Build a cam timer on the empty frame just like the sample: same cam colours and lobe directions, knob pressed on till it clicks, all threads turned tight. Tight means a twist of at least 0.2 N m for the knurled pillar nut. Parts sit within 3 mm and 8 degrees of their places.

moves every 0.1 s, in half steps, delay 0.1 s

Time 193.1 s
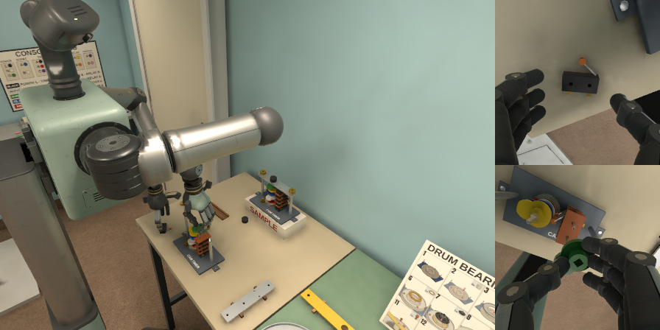C532 R455690459506600499595494470018t500482645i523514646m500518648r477512646e506581429 L407722497500600500510500401073t500546645i523455647m500456647r477456646e382611555

R480500529500462500500
R479502530500464500500t500503499i500499500m500494498r500499500 L499500496
R476502533501464501500
R476504533501464501500
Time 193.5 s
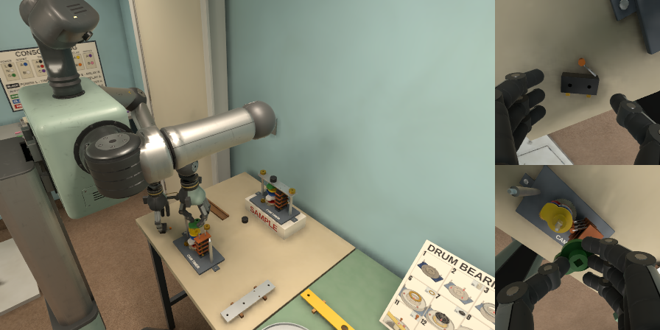C532 R450690466505600500600495498018t500482645i523513646m500518647r477512646e502581436 L407723496500600500511500401073t500546645i523455647m500456647r477456646e382611555

R477510532501468499500
R480514526501474499500
R488510514500484500500
R497502503
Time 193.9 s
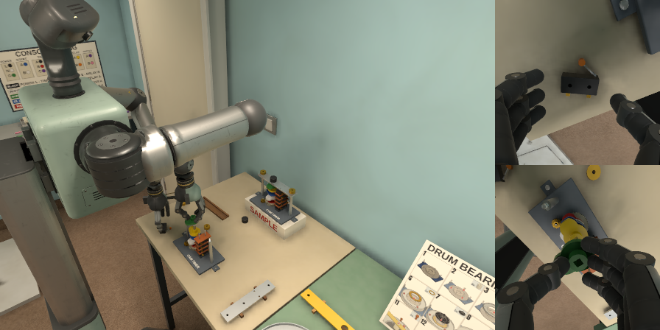C532 R446693472505600501598494517018t500482645i523513646m500518647r477511646e497582441 L407723496500600500511500401073t500546645i523455647m500456647r477456646e382611555

L500498497
hold
hold
hold
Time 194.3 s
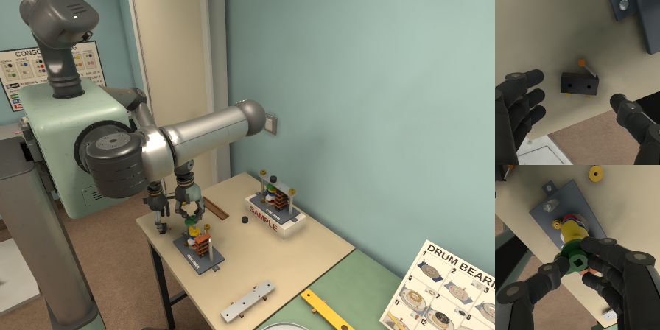C532 R446693472505600501598495517018t500482645i523513646m500518647r477511646e497582441 L407723496500600500511500401073t500546645i523455647m500456647r477456646e382610555

R500498497 L500498497
L502498496
hold
hold
R500500497
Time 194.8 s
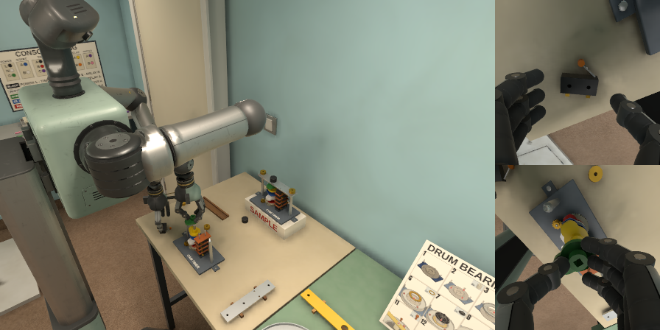C532 R446693472505600501598495517018t500482645i523513646m500518647r477511646e497582441 L407722496500600500511500401073t500546645i523455647m500456647r477456646e382611555

hold
hold
R502498496
R503502497
R502506496
